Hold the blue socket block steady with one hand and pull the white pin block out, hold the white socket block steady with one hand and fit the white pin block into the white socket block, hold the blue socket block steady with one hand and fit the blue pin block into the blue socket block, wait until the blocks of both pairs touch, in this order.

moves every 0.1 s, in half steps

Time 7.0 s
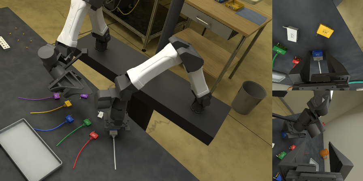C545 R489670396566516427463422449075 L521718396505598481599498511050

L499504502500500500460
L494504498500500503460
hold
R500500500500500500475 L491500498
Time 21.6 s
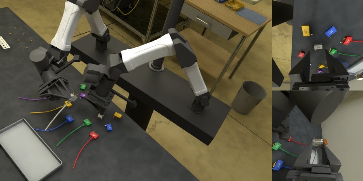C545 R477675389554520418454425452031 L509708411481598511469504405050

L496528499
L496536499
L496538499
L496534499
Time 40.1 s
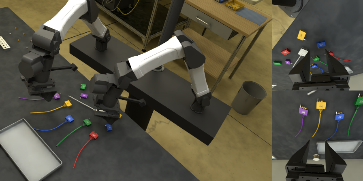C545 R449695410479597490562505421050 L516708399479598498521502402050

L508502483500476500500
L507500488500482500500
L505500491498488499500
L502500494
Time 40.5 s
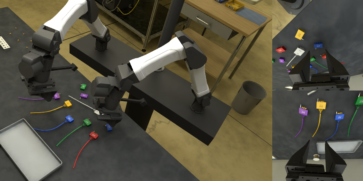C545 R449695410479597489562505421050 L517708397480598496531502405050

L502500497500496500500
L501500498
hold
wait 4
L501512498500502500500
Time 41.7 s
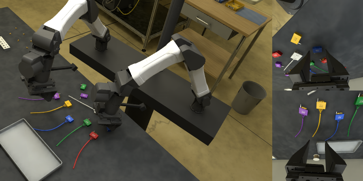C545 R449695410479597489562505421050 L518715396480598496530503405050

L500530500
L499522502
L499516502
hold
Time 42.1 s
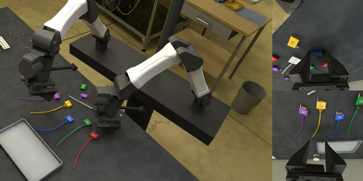C545 R449695410479597489562505421050 L518718396480598496530503405050

L500504500
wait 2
L500502500500500500460
L500502500500500500460
L500504500500500500460
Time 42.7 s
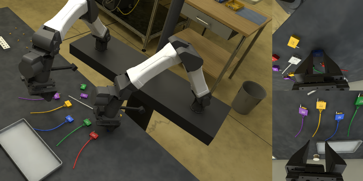C545 R449695410479597489562505421050 L518718396480598497530503405031

hold
R508502496500498500500 L500492500502498501500
R519510492500494500500 L500474500506496502500
R540524485500488500500 L499450502513490503500
R560538478500484500500 L496430505522484504500
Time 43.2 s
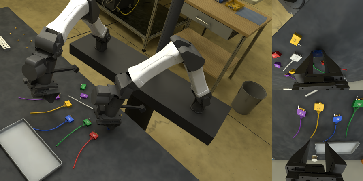C545 R452696408480597489565504424050 L518714396479598500533507406031

R573546475500482500500 L493430505528480507500
R574546477500482500500 L491442505532478507500
R568540482502482501500 L489454504534478509500
R558532484502486501500 L486460505534478509500
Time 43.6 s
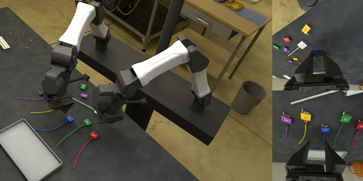C545 R465704404481597486573505432050 L516703397474595516544526414031

R544524489500490500500 L486462505534476509500
R529518492500492500500 L485466503535476507500
R517514495 L486466505537478508500
L486466505534478509500
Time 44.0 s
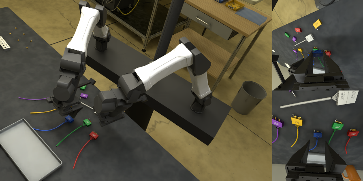C545 R472708402482597486577505436050 L514696398465588532554547430031

L485464503534476509500
L483464502534476509500
L483464502534478509500
L484464500534478509500
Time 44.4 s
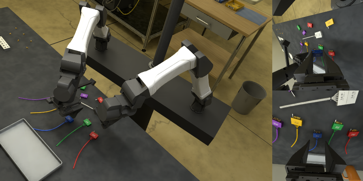C545 R472708402482597486577505436050 L511690399455578544560563451031

L484464500534478509500
L486464502534478509500
L486464502535478510500
L487464500537478508500
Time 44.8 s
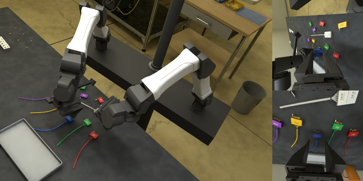C545 R472708402482597486577505436050 L508683399444564553562575475031

L487464500535478507500
L486464502534478509500
L484466500534478509500
L484466500534478509500
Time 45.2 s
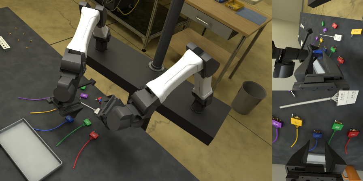C545 R472708402482597486577505436050 L506677399433549556560580501031

L486466499533478506500
L487466500533478506500
L487468500532480507500
L487470500532482507500
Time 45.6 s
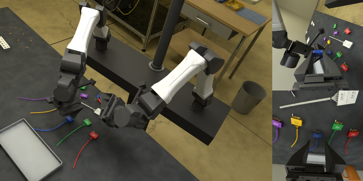C545 R472708402482597486577505436050 L503671399423534555554580527031

L488472499531482506500
L491476498526484505500
L491480498520486503500
L493482499516490502500
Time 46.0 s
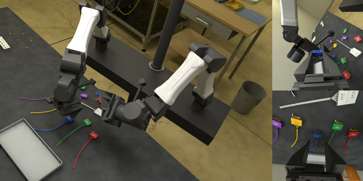C545 R472708402482597486577505436050 L501667398417522551548575546031

L496486499513492503500
L497490500509494502500
L499494502506496502500
hold
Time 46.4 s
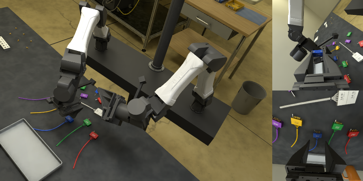C545 R472708402482597486577505436050 L500665399414517549545572553031

hold
hold
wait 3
R497514500500498500500
R496526499
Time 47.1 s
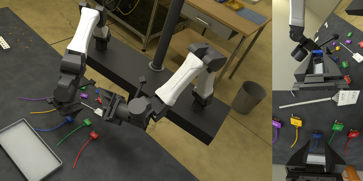C545 R472710402482597486577505437050 L500665398414517548544572553031

R497536498500496500500
R497538498
R498536499501498498500
R500530500
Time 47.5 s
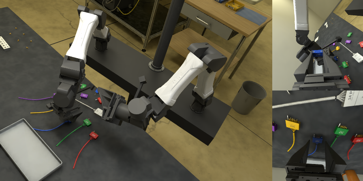C545 R471716402483597486578505438050 L500665398414517548544572553031

R500522500
R500516500
R500510500
hold
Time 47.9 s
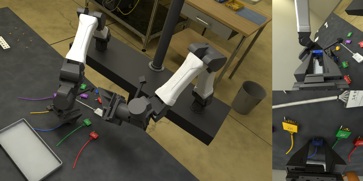C545 R472718402483597485578504438050 L500665399414517548544572553031

hold
R502504501500498500460
R500504500500498500460
R500504500500500500460
hold
R499504502
hold
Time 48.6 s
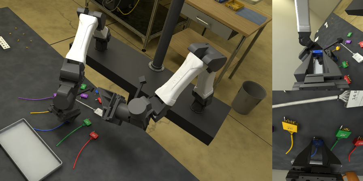C545 R471718402483597485578504438032 L500665399414517548544572553031

R502504501502500501468
hold
R499494502501500498500
R499474502500502497500
R502448501499502494500
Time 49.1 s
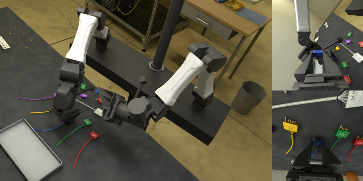C545 R472717402484598485578504438031 L500665399414517548544572553031

R502418501498504493500
R503396502496506489500
R505386504494506488500
R506390505494508482500
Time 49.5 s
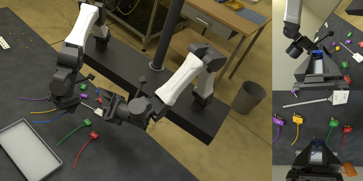C545 R472699402489598484576498436031 L500665399414517548544572553031

R510404503491510475500
R513428500489512469500
R514458495487514465500
R515478494487514462500
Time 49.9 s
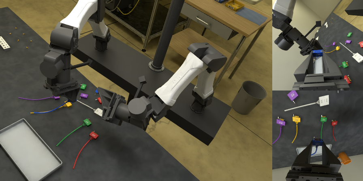C545 R474686402506597478569480431031 L500665399414517548544572553031

R515486494487516462500
R516486492487516462500
R516486492487514462500
R516486492487514462500
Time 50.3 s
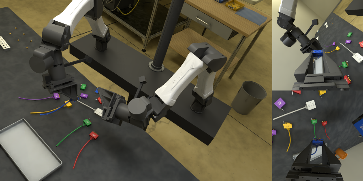C545 R477683401527591468555458428031 L500665399414517548544572553031

R516486492486514463500
R516486492486516463500
R516486492487516462500
R513488493487514462500
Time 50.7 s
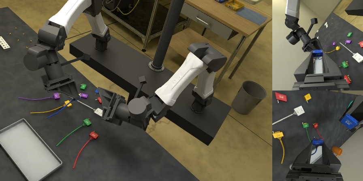C545 R480681399544579457535441428031 L500665399414517548544572553031

R513488493487514462500
R513488493487514462500
R513486493487516462500
R512486491487516462500
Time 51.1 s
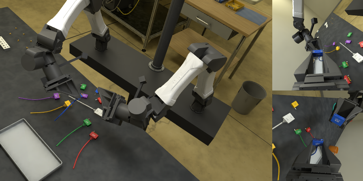C545 R482679398557562446512429431031 L500665399414517548544572553031

R512484491485514460500
R512484491487514462500
R512484491487514465500
R516486490487512467500
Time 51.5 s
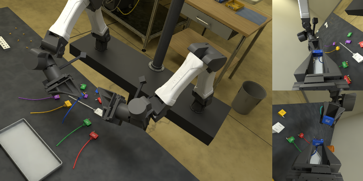C545 R485677396563542435487423437031 L500665399414517548544572553031

R521490486488510470500
R525494481491510473500
R530496478492508478500
R531498476494506482500
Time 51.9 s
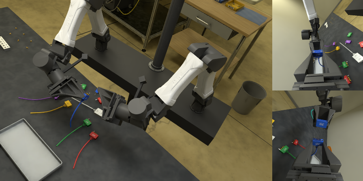C545 R489676393565527428470423444031 L500665399414517548544572553031

R531498476495506486500
R526498480496504489500
R520500485496502492500
R513500490
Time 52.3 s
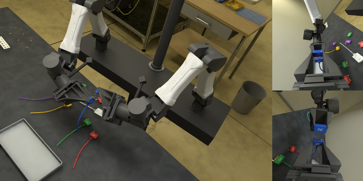C545 R494675389564520426462424447031 L500665399414517548544572553031

hold
R502500497
hold
R500498497500502500500
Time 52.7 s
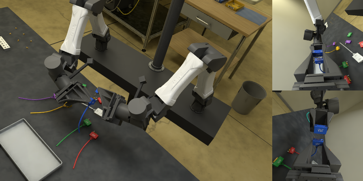C545 R495676388564519426462424447031 L500665399414517548544572553031

hold
R500500500
hold
R500498500
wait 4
